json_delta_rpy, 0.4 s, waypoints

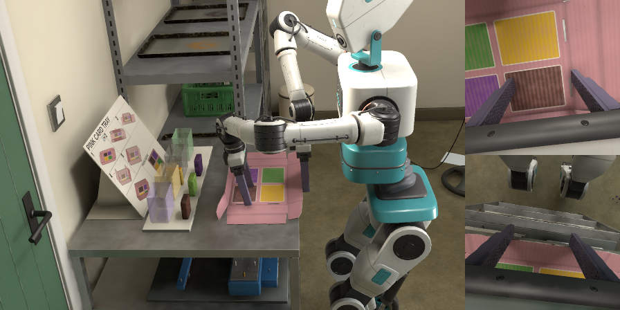R 253 -7 17, -4 0 -100, -1 100 0, 103. L 441 70 16, -19 0 -98, -1 100 0, 104. Base. Camera 279 1680 1003, 11 -88 -46, -99 -9 -7

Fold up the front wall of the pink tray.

{"right": {"position": {"x": 24.9, "y": 2.3, "z": 30.0}, "rotation": {"roll": 0.5, "pitch": -5.2, "yaw": -0.6}}, "left": {"position": {"x": -4.0, "y": -0.4, "z": -10.0}, "rotation": {"roll": 0.2, "pitch": 1.0, "yaw": -0.3}}, "base": {"forward": 0.1, "left": 0.0, "turn_left": 0.0}}
